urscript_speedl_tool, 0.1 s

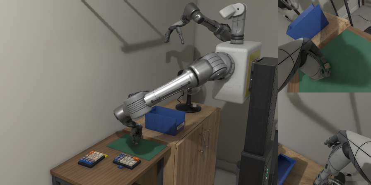R 236 266 1993, 0 100 0, -80 0 60, 104, tips 9 -10 133, 25 112 135, 7 113 135, -11 113 131. L -11 809 1618, 1 100 -1, -63 0 -77, 11, tips 15 -31 134, 16 -70 136, 7 -47 81, -11 -44 71. Base. Camera 1647, 0 30 95, 100 -1 0

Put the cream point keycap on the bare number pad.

speedl(in_tool([0.000, 0.000, 0.000, 0.00, 0.00, 0.00]), a=5) # right
rq_move(0) # right
set_thumb([0.000, 0.000, 0.000]) # right
set_index([0.000, 0.000, 0.000]) # right
set_middle([0.000, 0.000, 0.000]) # right
set_ring([0.000, 0.000, 0.000]) # right
speedl(in_tool([0.000, 0.000, 0.000, 0.00, 0.00, 0.00]), a=5) # left
rq_move(229) # left
set_thumb([0.000, 0.000, 0.000]) # left
set_index([0.000, 0.000, 0.000]) # left
set_middle([0.000, 0.000, 0.000]) # left
set_ring([0.000, 0.000, 0.000]) # left
set_base([0.000, 0.000, 0.00])
